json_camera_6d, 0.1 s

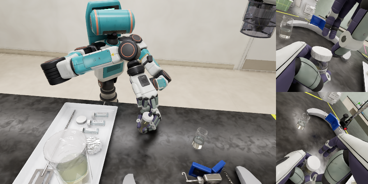R 34 60 660, -4 81 58, 55 51 -66, 51, tips 15 15 122, 24 80 123, 6 81 123, -8 31 78, -18 32 70. L 17 145 694, -58 74 -33, -77 -37 53, 10, tips 22 -35 119, 23 -63 121, 6 -57 122, -8 -30 66, -17 -31 58. Camera 557, 4 -81 -58
{"right": {"position": [0.034, 0.060, 0.660], "rotation": [0.832, -0.295, 0.470, 0.554, 0.505, -0.662], "gripper": 0.051, "thumb": [0.015, 0.015, 0.122], "index": [0.024, 0.080, 0.123], "middle": [0.006, 0.081, 0.123], "ring": [-0.008, 0.031, 0.078], "little": [-0.018, 0.032, 0.070]}, "left": {"position": [0.017, 0.145, 0.694], "rotation": [-0.269, -0.560, -0.783, -0.768, -0.366, 0.526], "gripper": 0.010, "thumb": [0.022, -0.035, 0.119], "index": [0.023, -0.063, 0.121], "middle": [0.006, -0.057, 0.122], "ring": [-0.008, -0.030, 0.066], "little": [-0.017, -0.031, 0.058]}}

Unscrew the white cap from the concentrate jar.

{"right": {"position": [0.031, 0.062, 0.658], "rotation": [0.806, -0.318, 0.499, 0.590, 0.492, -0.640], "gripper": 0.051, "thumb": [0.015, 0.015, 0.122], "index": [0.024, 0.081, 0.123], "middle": [0.006, 0.081, 0.123], "ring": [-0.008, 0.031, 0.077], "little": [-0.017, 0.032, 0.070]}, "left": {"position": [0.014, 0.146, 0.695], "rotation": [-0.350, -0.566, -0.747, -0.764, -0.289, 0.577], "gripper": 0.001, "thumb": [0.019, -0.074, 0.094], "index": [0.021, -0.052, 0.118], "middle": [0.004, -0.028, 0.103], "ring": [-0.008, -0.029, 0.063], "little": [-0.016, -0.031, 0.057]}}
